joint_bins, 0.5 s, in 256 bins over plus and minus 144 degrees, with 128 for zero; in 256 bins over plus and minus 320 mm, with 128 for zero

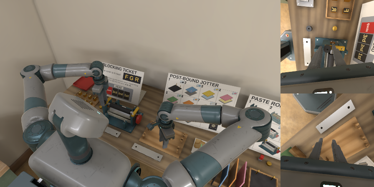R joints 103 35 -110 133 -90 74 -39, 434 -138 85, 0 0 -100, 71 71 0, 34. L joints 92 58 -90 119 -89 91 164, 522 308 120, 0 0 -100, 97 23 0, 35. Torso joints 670. Base. Camera -123 -306 992, 64 35 -68, 46 -89 -2

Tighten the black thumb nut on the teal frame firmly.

128 128 128 128 128 128 128 68 128 128 128 128 128 128 87 38 128 128 128 128
